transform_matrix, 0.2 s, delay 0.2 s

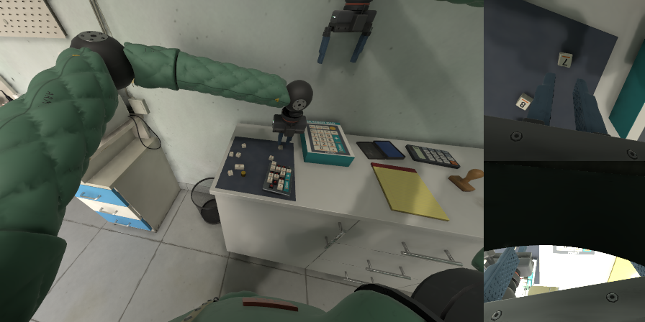R 741 -407 326, 0 0 -100, 0 -100 0, 110. L 645 -238 59, 20 -4 -98, -20 -98 0, 22. Camera 143 -14 465, 71 -7 -70, -11 -99 0
right matrix: 1.000 0.000 -0.002 0.741 0.000 -1.000 0.001 -0.407 -0.002 -0.001 -1.000 0.326; gripper: 0.110
left matrix: 0.960 -0.196 0.198 0.645 -0.192 -0.981 -0.039 -0.238 0.202 0.000 -0.979 0.059; gripper: 0.022

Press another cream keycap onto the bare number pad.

right matrix: 1.000 0.000 -0.003 0.741 0.000 -1.000 0.002 -0.406 -0.003 -0.002 -1.000 0.326
left matrix: 0.967 -0.150 0.208 0.674 -0.147 -0.989 -0.028 -0.242 0.210 -0.004 -0.978 0.044
